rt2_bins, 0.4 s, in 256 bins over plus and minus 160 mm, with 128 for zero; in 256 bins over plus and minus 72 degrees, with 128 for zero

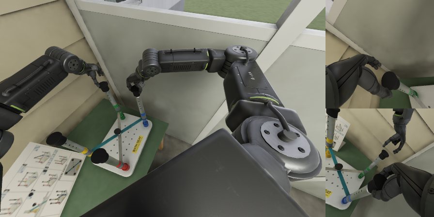R 520 -108 428, 1 0 -100, 80 60 1, 28, tips 13 19 104, 19 60 105, 5 60 105, -8 36 47, -19 36 43. L 674 35 446, 2 -4 -100, -93 37 -3, 68, tips 12 1 105, 20 -80 105, 5 -79 105, -8 -34 55, -18 -33 50. Base. Camera 118 -36 831, 49 -28 -82, -49 -87 0

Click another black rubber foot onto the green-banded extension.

0 128 128 124 128 125 130 214 128 128 128 128 128 128 128 128 128 128 128 128 128 128 128 128 128 128 128 128 128 40 128 128 128 128 128 128 128 128 128 128 128 128 128 128 128 128 128 128
